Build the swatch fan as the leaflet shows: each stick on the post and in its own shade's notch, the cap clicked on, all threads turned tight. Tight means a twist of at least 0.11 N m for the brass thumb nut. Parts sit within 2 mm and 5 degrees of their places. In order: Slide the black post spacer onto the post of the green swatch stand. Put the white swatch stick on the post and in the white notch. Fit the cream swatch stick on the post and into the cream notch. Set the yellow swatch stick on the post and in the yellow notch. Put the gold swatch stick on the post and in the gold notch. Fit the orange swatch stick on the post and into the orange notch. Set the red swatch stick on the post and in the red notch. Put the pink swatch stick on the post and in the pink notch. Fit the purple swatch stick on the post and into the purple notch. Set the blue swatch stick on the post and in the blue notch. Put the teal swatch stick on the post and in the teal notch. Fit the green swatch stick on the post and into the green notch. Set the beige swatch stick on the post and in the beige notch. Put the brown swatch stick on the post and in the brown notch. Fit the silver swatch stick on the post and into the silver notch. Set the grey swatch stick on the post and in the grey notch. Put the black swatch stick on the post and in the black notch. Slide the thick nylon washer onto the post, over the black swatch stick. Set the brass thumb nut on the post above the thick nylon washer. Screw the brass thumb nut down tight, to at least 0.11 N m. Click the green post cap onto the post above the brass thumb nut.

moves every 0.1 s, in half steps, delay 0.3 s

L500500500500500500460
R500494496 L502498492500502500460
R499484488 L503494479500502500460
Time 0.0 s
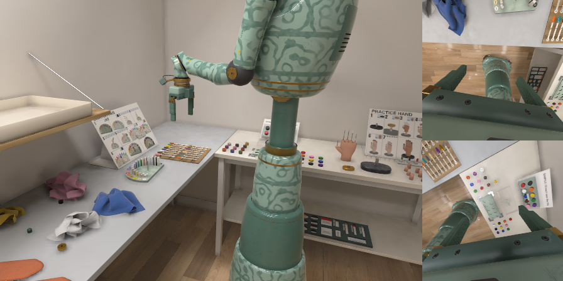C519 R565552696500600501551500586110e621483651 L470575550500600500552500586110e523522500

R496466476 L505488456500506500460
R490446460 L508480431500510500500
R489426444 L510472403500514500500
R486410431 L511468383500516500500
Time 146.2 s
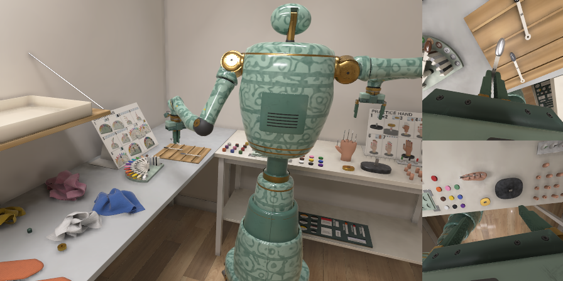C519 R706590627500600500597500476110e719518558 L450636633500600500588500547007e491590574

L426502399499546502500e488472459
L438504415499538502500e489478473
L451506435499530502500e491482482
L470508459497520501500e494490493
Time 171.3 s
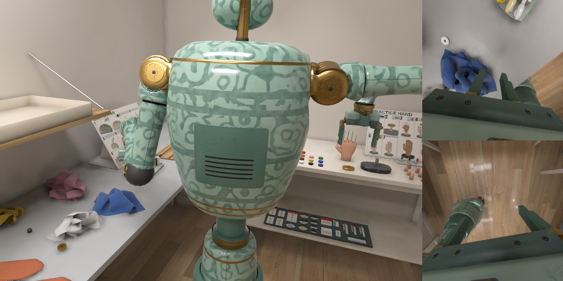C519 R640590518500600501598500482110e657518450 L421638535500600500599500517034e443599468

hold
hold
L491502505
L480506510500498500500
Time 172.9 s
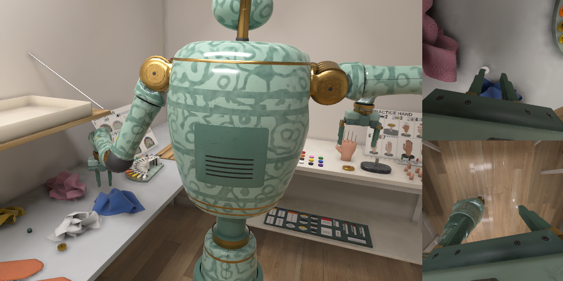C519 R640590519500600500598500482110e657518450 L385654538500600500597500526034e423592476

L500500500
hold
hold
hold
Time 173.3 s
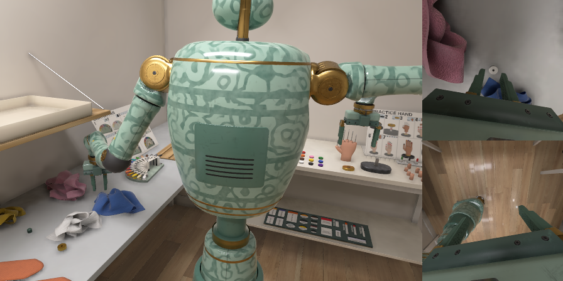C519 R640590519500600500598500482110e657518450 L383655536499600500597501526034e422592475

hold
L500502500
L501506503
L501510503
L501510503
L502510501501498498500
L500510500
L500510500
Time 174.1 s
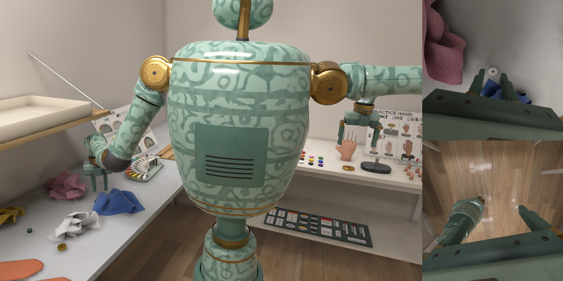C519 R640590519500600500598500482110e657518450 L383657536499600499597501526034e423592476

L500508500
L500508500
L499510497
L498510499
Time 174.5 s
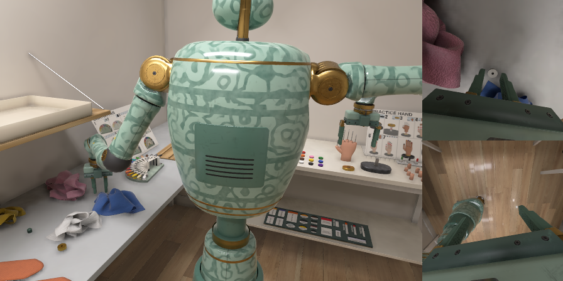C519 R640590518500600500598500482110e657518450 L383659536500600500596500527034e423592477

L500510500
L500508500
L501508498
L500500500
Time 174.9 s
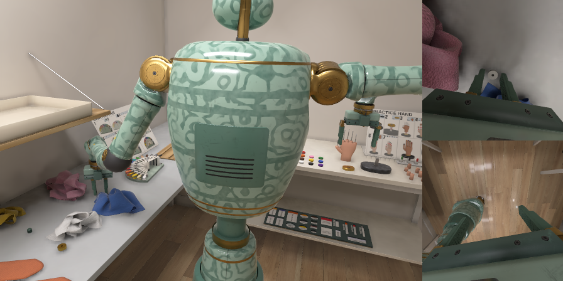C519 R640590519500600500598500482110e657518450 L383661536500600500596500527034e423592477

hold
hold
hold
hold
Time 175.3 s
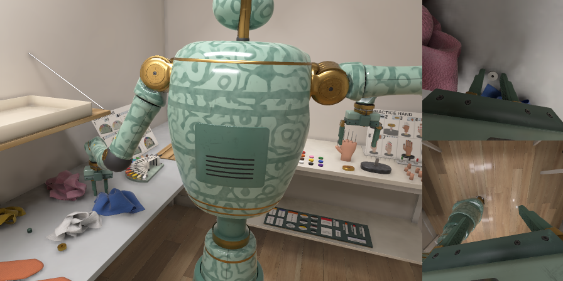C519 R641590518500600500598500482110e657518450 L383661536500600500596500527034e423592477

hold
hold
L501498498500500500481
hold
hold
